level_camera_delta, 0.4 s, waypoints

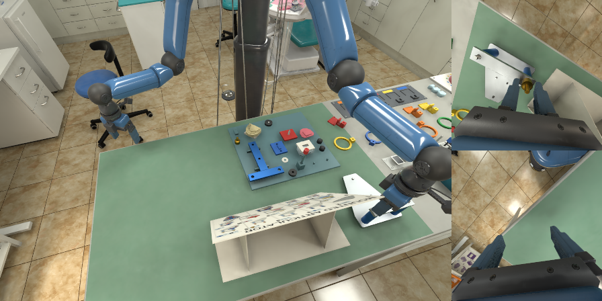R -449 682 620, 0 100 0, 96 0 -29, 94. L 438 635 274, 0 100 0, -82 0 -57, 31. Base. Camera 761, -3 79 62, 100 4 0

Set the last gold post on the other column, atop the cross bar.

R501493501 L500494501 B500500500
